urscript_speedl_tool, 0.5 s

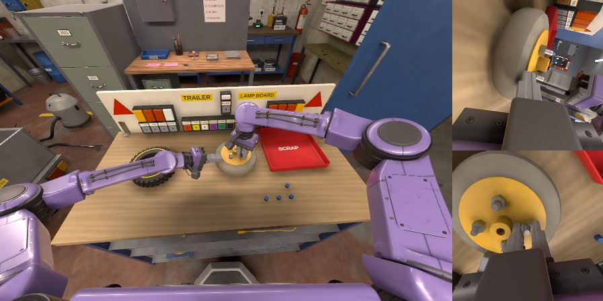R 68 494 416, 0 100 0, 86 0 -50, 16. L -34 503 410, 85 36 39, 33 -93 15, 0. Base. Head -1 48. Camera 569, 0 74 67, 100 0 0

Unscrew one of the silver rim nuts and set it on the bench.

speedl(in_tool([0.008, 0.014, 0.000, 0.00, 0.01, -2.23]), a=5) # right
rq_move(255) # right
speedl(in_tool([0.000, 0.000, 0.000, 0.00, 0.00, 0.00]), a=5) # left
rq_move(255) # left
set_base([0.000, 0.000, 0.000])
set_head([0.00, 0.00])
